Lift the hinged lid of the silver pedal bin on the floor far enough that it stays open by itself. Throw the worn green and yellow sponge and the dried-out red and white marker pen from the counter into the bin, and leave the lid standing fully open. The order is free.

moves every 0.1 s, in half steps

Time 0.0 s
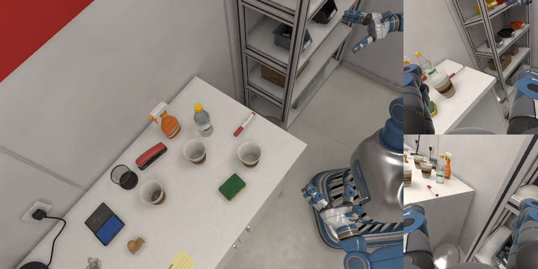C563 R602729456400507495494478597115t500428616i515570617m485570617e661684394 L555735310482507598594532515114t500572616i515429617m485429617e631693272

hold
R493500496501500496500t500505500i500494500m500494500
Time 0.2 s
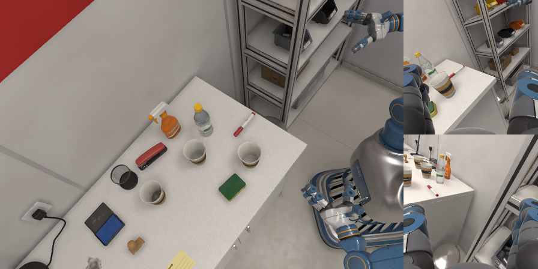C563 R602729456400508495494478597115t500429616i515570618m485570618e661684394 L555735310482507598594532515114t500572616i515429617m485429617e631693272

R481500491501498490500t500511500i500488500m500488500
R466502487502494483500t500511500i500489500m500489500
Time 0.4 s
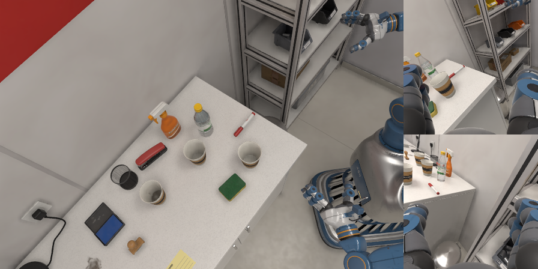C563 R599729455401512494492478597104t500435617i515562618m485562618e661684393 L555735310482507598594532515114t500572616i515429617m485429617e631693272

R450506481503492476500t500510499i500490499m500490499
R438512477505492470500t500510499i500490499m500490499
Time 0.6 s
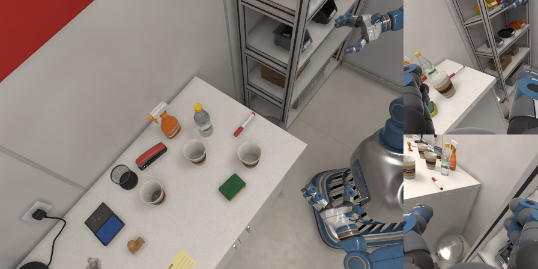C563 R593730453403522491486478597093t500441616i515556618m485556618e661684391 L555735310482507598594532515114t500572616i515429617m485429617e631693272

R431516472508490467500t500502500i500499500m500499500
R430524471507490464500t500510501i500492501m500492501
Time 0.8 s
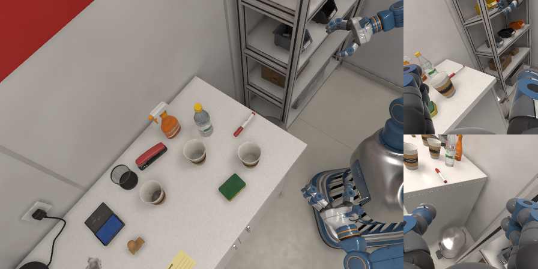C563 R585732450407535488479478595088t500444616i515554618m485554618e660683390 L555735310482507598594532515114t500572616i515429617m485429617e631693272

R429534472507490464500t500504500i500497500m500497500e478498504
R427546474509490465500t500506500i500494500m500494500e470498516
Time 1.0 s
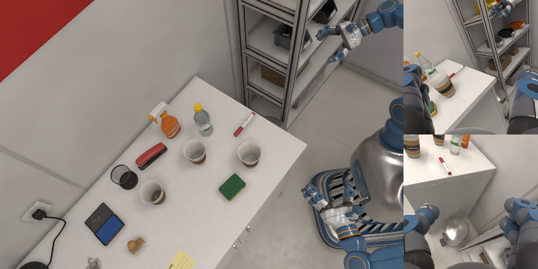C563 R577737447413548486472478594079t500449617i515551618m485551618e658683390 L555735310482507598594532515114t500572616i515429617m485429617e631693272

R427556474510490467500t500513499i500489499m500489499
R432568475512488468500t500502500i500498500m500498500
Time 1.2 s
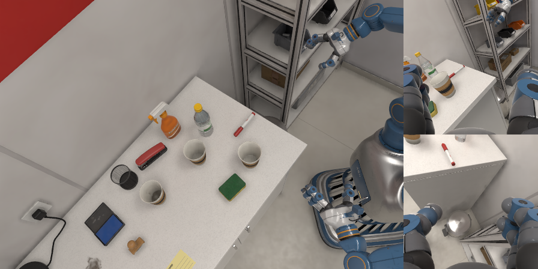C563 R568743444421559484466478591069t500454616i515546618m485546618e655683393 L555735310482507598594532515114t500572616i515429617m485429617e631693272

R436580476512488471500t500496500i500503500m500503500
R442590478513490476500
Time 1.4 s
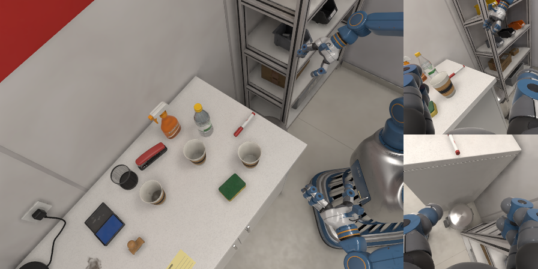C563 R561753441428568484459478589074t500451617i515548618m485548618e651683399 L555735310482507598594532515114t500572616i515429617m485429617e631693272

R450594481513492479500
R459598483513492482500
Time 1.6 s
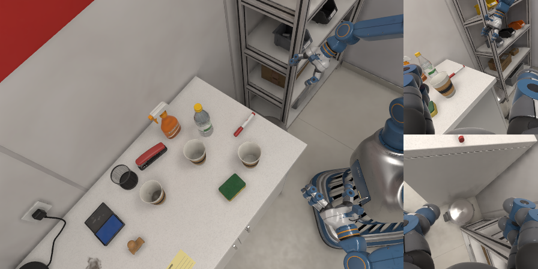C563 R556763439434574485455477586079t500449616i515550618m485550618e648685406 L555735310482507598594532515114t500572616i515429617m485429617e631693272

R465604488513492488500
R471608491514492491500
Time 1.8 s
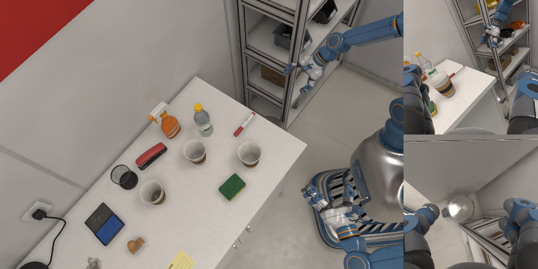C563 R552775438437577487451474583079t500448616i515550618m485550618e644687415 L555735310482507598594532515114t500572616i515429617m485429617e631693272

R477608490512494492500
R482608493512494495500
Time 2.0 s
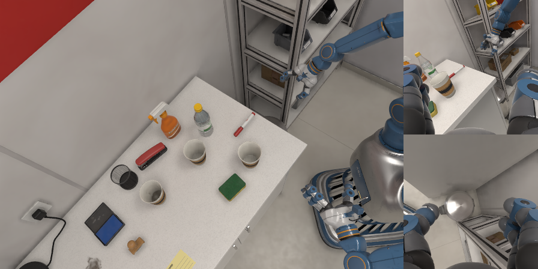C563 R549786437440579489448472581080t500448616i515550618m485550618e639691424 L555735310482507598594532515114t500572616i515429617m485429617e631693272

R487610494513494498500
R488612495511494499500
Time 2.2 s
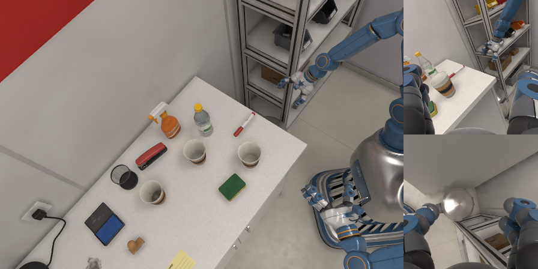C563 R548798437440580491446468578080t500448616i515550618m485550618e635697434 L555735310482507598594532515114t500572616i515429617m485429617e631693272

R490612496511494499500
R491612498513494501500
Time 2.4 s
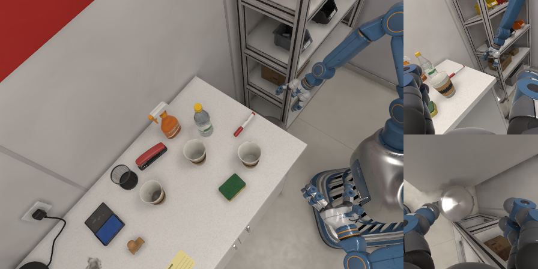C563 R546810436440580493445465575080t500448616i515550618m485550618e630705443 L555735310482507598594532515114t500572616i515429617m485429617e631693272

R490610496513494501500e452590567
R490610496511494499500
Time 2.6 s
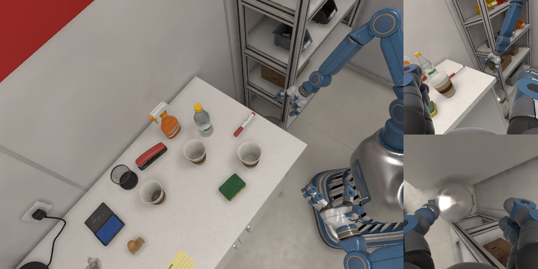C563 R545822436440580496443461572080t500448616i515550618m485550618e624716451 L555735310482507598594532515114t500572616i515429617m485429617e631693272

R490610496511494499500
R493612496513494501500
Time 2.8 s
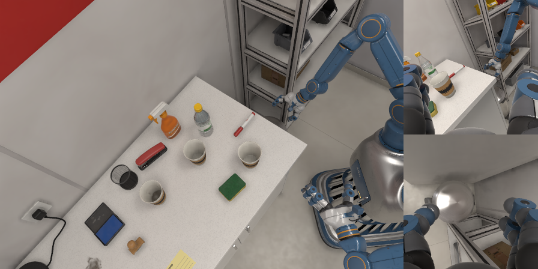C563 R543835436440580498441458569080t500448616i515550618m485550618e619726456 L555735310482507598594532515114t500572616i515429617m485429617e631693272

R493610496513494501500
R494608495514494499500
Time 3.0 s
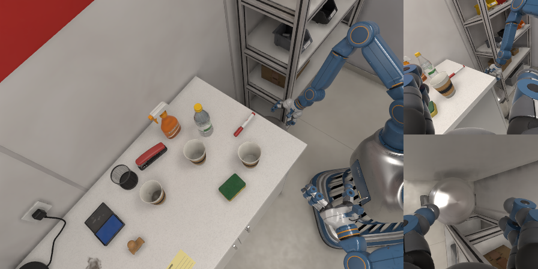C563 R542847435440580500440455566080t500448616i515550618m485550618e614738460 L555735310482507598594532515114t500572616i515429617m485429617e631693272

R498610493514494499500
R506610490515496498500e468606506
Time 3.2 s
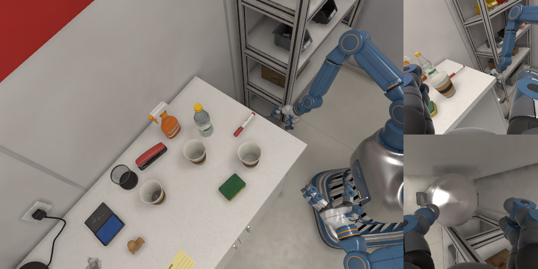C563 R542859434441580503438451562080t500448616i515550618m485550618e610749461 L555735310482507598594532515114t500572616i515429617m485429617e631693272

R516608488520498496500e469604496
R523604483522500496500
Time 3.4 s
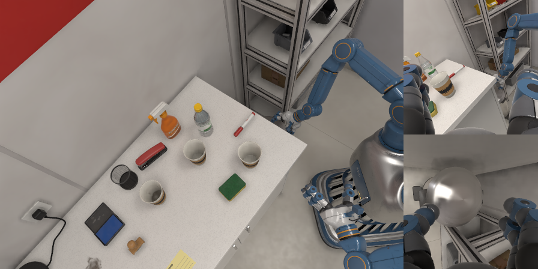C563 R544871433442581509437448557080t500448616i515550618m485550618e606761461 L555735310482507598594532515114t500572616i515429617m485429617e631694272

R531602479524502494500
R538600478524502494500
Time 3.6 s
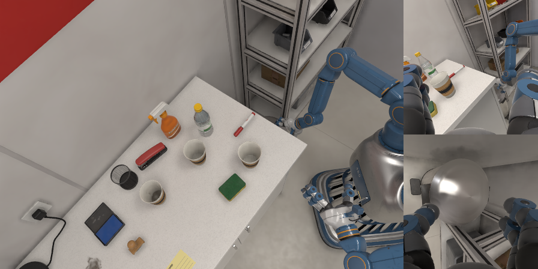C563 R548882430444581517436444553080t500448616i515550618m485550618e602771458 L555735310482507598594532515114t500572616i515429617m485429617e631694272

R542598476525502493500e473598464
R539598476524504494500e482602457
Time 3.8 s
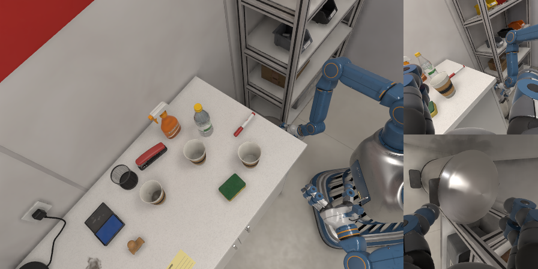C563 R552893428446580525435441548080t500448616i515550618m485550618e599782454 L555735310482507598594532515114t500572616i515429617m485429617e631693272

R534602479521504494500e488602453
R524600484514502496500
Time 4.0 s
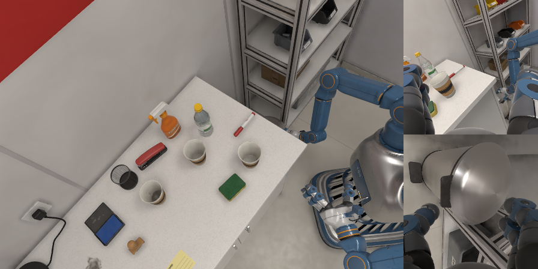C563 R555905426448579531434439545080t500448616i515550618m485550618e598794449 L555735310482507598594532515114t500572616i515429617m485429617e630693272

R515590492508502497500
R510572495
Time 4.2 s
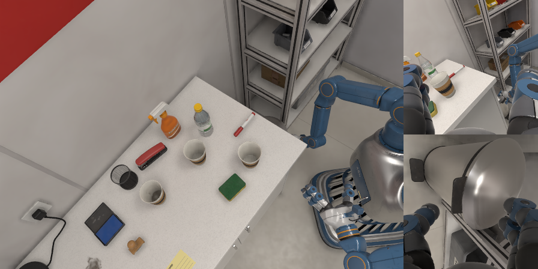C563 R557914425449579534434439543080t500448616i515550618m485550618e598803444 L555735310482507598594532515114t500572616i515429617m485429617e631693272

R505550497
R503526500500500500500
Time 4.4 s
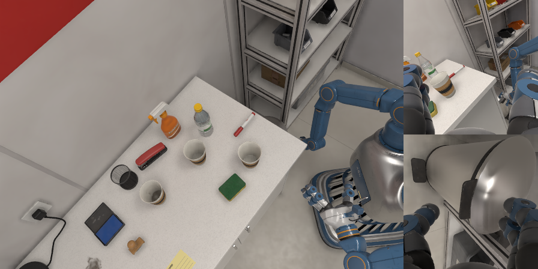C563 R557919425449579534434439543080t500448616i515550618m485550618e598808441 L555735310482507598594532515114t500572616i515429617m485429617e631693272

R500508500
hold
hold
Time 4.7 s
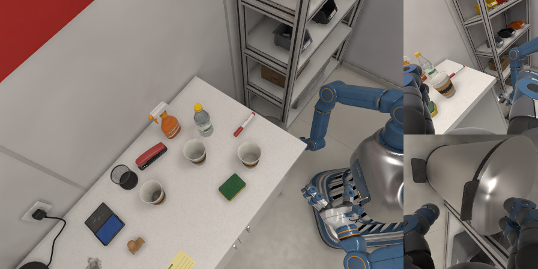C563 R557920425449579534434439543080t500448616i515550618m485550618e599808440 L555735310482507598594532515114t500572616i515429617m485429617e631693272

R489510506
R477522514
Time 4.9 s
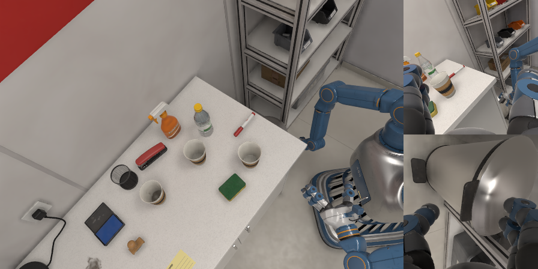C563 R556920425449579534434439543080t500448616i515550618m485550618e599809440 L555735310482507598594532515114t500572616i515429617m485429617e631693272

R467526519
R465522522
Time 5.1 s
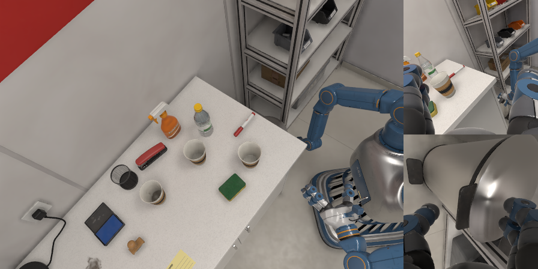C563 R553924427449579534434439543080t500448616i515550618m485550618e598811438 L555735310482507598594532515114t500572616i515429617m485429617e631693272

R467512522
R474502520
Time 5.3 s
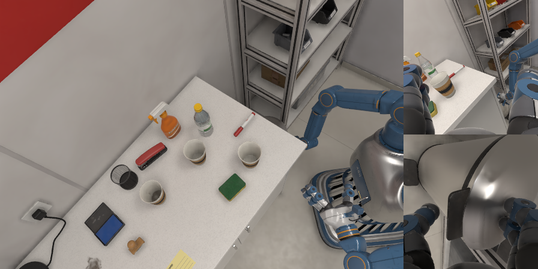C563 R550925429449579534434438543080t500448616i515550618m485550618e597812436 L555735310482507598594532515114t500572616i515429617m485429617e631693272

R481490515e501492508
R487478512
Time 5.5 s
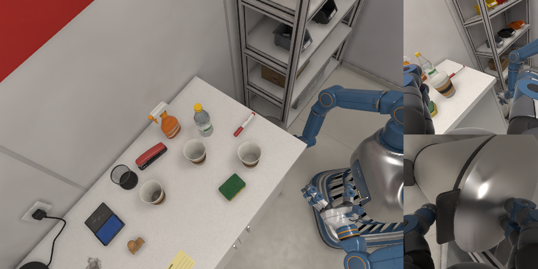C563 R547924432448579534434438543080t500448616i515550618m485551617e597811437 L555735310482507598594532515114t500572616i515429617m485429617e631693272

R492464509
R492450509
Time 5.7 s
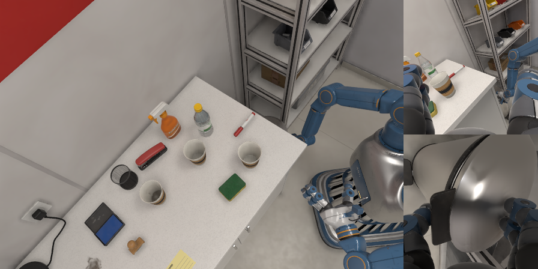C563 R546921432449579534434439544081t500447616i515550618m485551618e597808439 L555735310482507598594532515114t500572616i515429617m485429617e631693272

R491438511502498501500t500502500
R487430512
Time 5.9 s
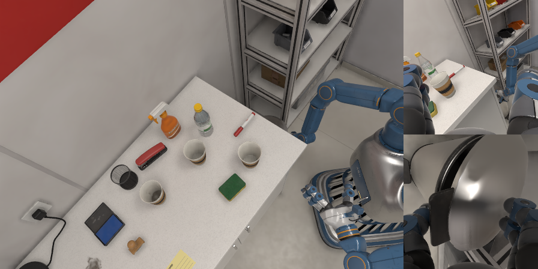C563 R545914433448579533434438543081t500447616i515550618m485551618e595802442 L555735310482507598594532515114t500572616i515429617m485429617e631693272

R484422515502500501500
R480416517503500503500t500502500e493430529
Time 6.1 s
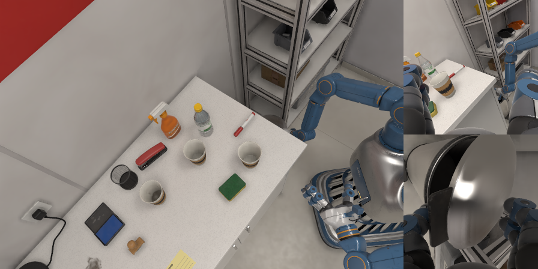C563 R544906435448578534434438543081t500447616i515550618m485551618e594795445 L555735310482507598594532515114t500572616i515429617m485429617e631693272

R477414520502500504500t500502500
R475414523502500504500t500502500
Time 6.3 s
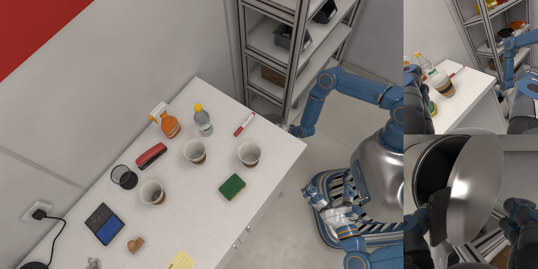C563 R541897437447577534435437542080t500448616i515550618m485551618e594788448 L555735310482507598594532515114t500572616i515429617m485429617e631693272

R469416526503500503500t500502499
R467422529503500503500
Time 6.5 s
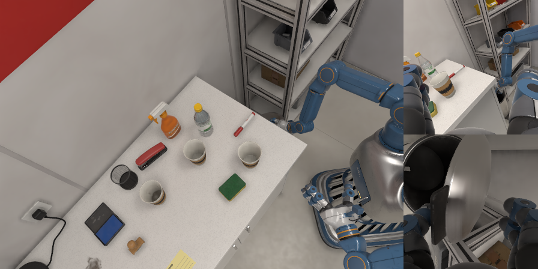C563 R538888439446576535436435541080t500448616i515550618m485551618e593779449 L555735310482507598594532515114t500572616i515429617m485429617e631693272

R463426534502500504500e502440510
R459428538502500504500e503442508 Le500498500
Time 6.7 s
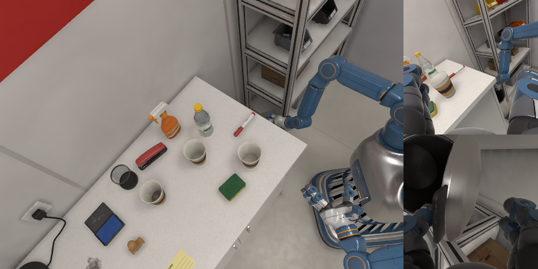C563 R534880443445575535437434541079t500449615i515550618m485551618e593772450 L555735310482507598594532515114t500572616i515429617m485429617e630692272

R455434543503500503500t500501500e500448503
R450440542503500503500
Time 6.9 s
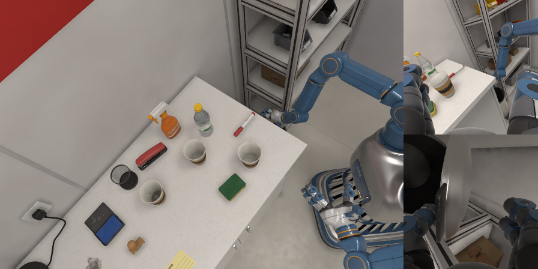C563 R529873447444575536437433540079t500449615i515550618m485551618e593766451 L555736310482507598594532515114t500572616i515429617m485429617e630693272

R445442548503502505500t500500501
R445452550
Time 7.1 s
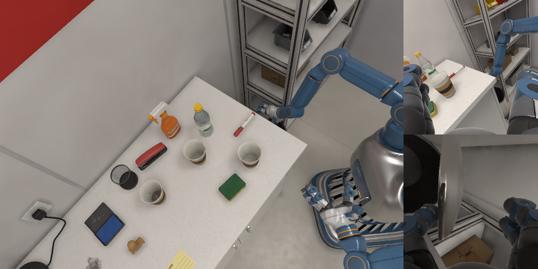C563 R523866452443573537439432540080t500448615i515550618m485551618e592762450 L555735310482507598594532515114t500572616i515429617m485429617e630692272

R441456552503500503500
R438462552503500503500
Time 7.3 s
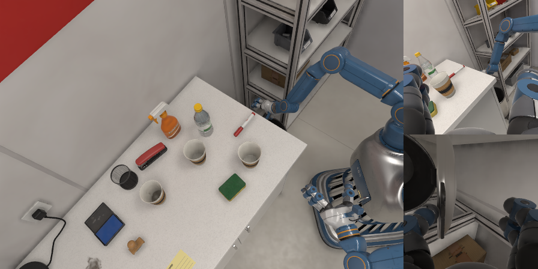C563 R517862458442572538439431540080t500448616i515550618m485551618e591759449 L555735310482507598594532515114t500572616i515429617m485429617e630692272

R439470555502500504500
R440476554
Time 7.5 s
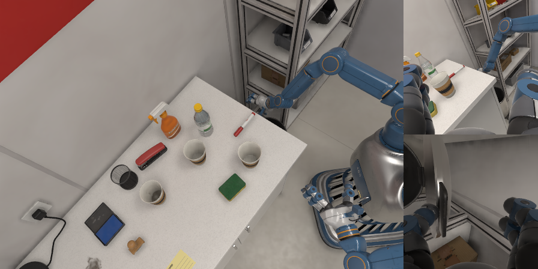C563 R510858464441571538440430539080t500448616i515550618m485551618e589759447 L555735310482507598594532515114t500572616i515429617m485429617e630692272

R447484549
R453488541e479520479
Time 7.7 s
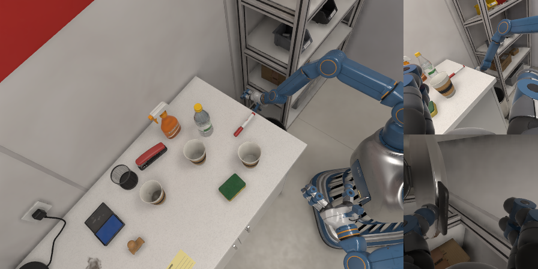C563 R503856470441571538441430539080t500448616i515550618m485551618e587760444 L555735310482507598594532515114t500572616i515429617m485429617e630692272

R464494532502500501500e485520481
R472496526e485518481
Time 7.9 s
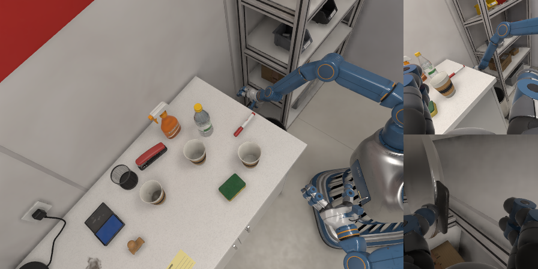C563 R499856474441571538441430539080t500448616i515550618m485551618e585762442 L555735310482507598594532515114t500572616i515429617m485429617e631693272

R477498520e486514480
R481498515e486514483
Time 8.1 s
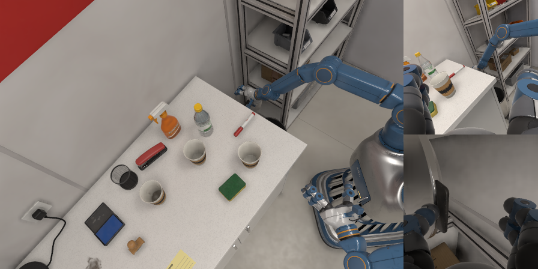C563 R497855476441571539441429539080t500448616i515550618m485551618e583764440 L555735310482507598594532515114t500572616i515429617m485429617e631693272

R488500508e491512489
hold
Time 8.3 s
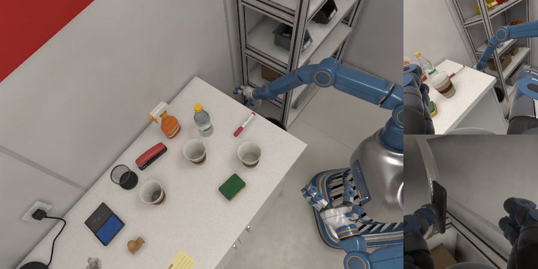C563 R495855476441571538441430539080t500448616i515550618m485551618e582765438 L555735310482507598594532515114t500572616i515429617m485429617e631693272

hold
hold
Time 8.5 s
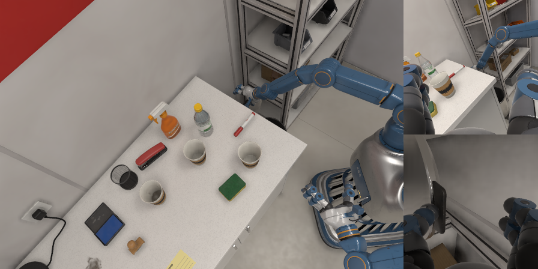C563 R495855476441571538441430539080t500448616i515550618m485551618e582765438 L555735310482507598594532515114t500572616i515429617m485429617e630693272

R512496492t500497500i500503500m500503500
R526486480t500493500i500506500m500506500
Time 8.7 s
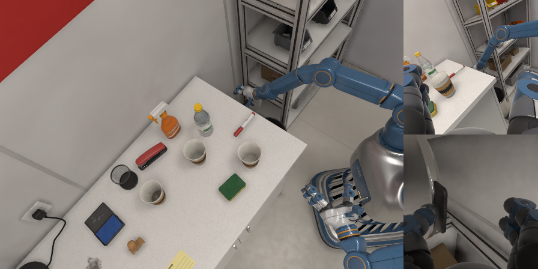C563 R496855476441571539441430539081t500447616i515551618m485551618e583764439 L555735310482507598594532515114t500572616i515429617m485429617e630693272

R537470463t500494500
R545452452499500502500
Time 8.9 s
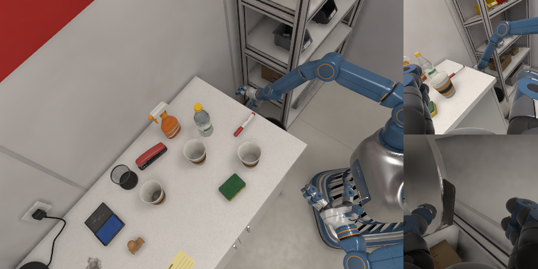C563 R500852472441571539441429539089t500443616i515555618m485555618e586758443 L555735310482507598594532515114t500572616i515429617m485429617e630693272

R542432449496500502500t500499500
R533416450494502500500
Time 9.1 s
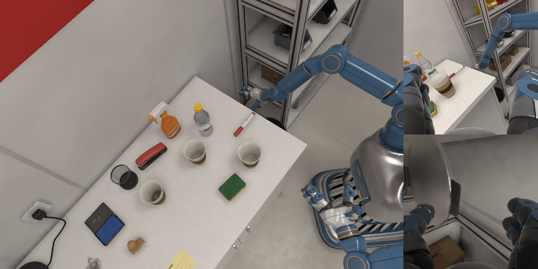C563 R505845466440571538441429540091t500442616i515556618m485556618e589749445 L555735310482507598594532515114t500572616i515429617m485429617e630693272

R529408451493502502500e531406492
R526406451493502502500e533412489
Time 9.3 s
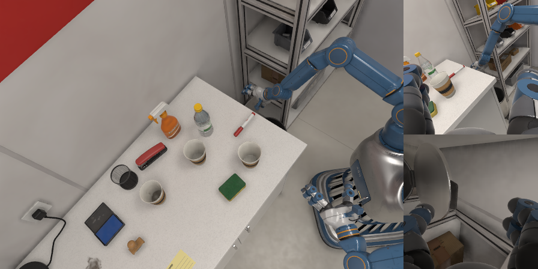C563 R508835461440571537442430542092t500442616i515556618m485556618e592739444 L555735310482507598594532515114t500572616i515429617m485429617e630693272

R527406454493504502500e534414482
R525404453493502502500e535414475
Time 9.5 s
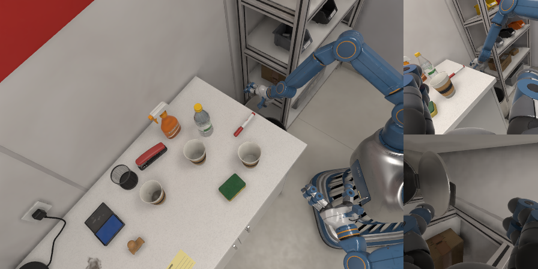C563 R511825456439571536444430544092t500442616i515556618m485556618e596729442 L555735310482507598594532515114t500572616i515429617m485429617e630693272

R525406450494502500500e538418469
R523406449494502500500
